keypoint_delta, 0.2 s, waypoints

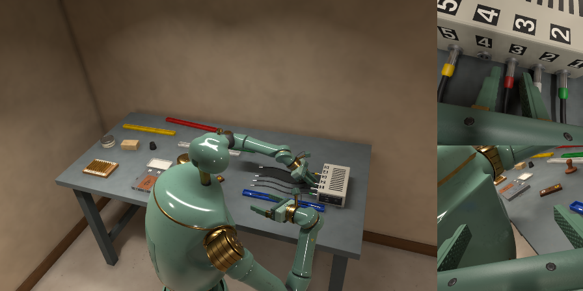R 79 996 989, -75 13 64, 65 25 71, 110. L 348 1167 1265, 68 68 -28, -38 0 -93, 27. Base. Camera 1196, -6 58 81, 100 10 0

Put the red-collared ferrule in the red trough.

R500500500 L500500500510500525490500475 B500500500
